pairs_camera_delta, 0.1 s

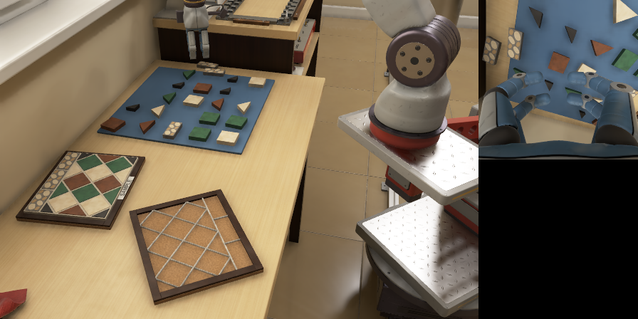R -119 -303 1353, 2 81 59, 16 58 -80, 33, tips 18 -29 133, 18 21 129, -18 21 129, -18 -21 129. Base. Camera 670, 0 -81 -59

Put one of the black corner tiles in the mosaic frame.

position x=-18 y=+2 z=+9 rotation rx=-0.1 ry=-2.2 rz=-1.3 grip=+4 thumb thumb_x=+0 thumb_y=+0 thumb_z=-2 index index_x=+0 index_y=+4 index_z=+1 middle middle_x=+0 middle_y=+4 middle_z=+1 ring ring_x=+0 ring_y=-4 ring_z=+1 | base forward=+0 left=+0 turn_left=+0.0
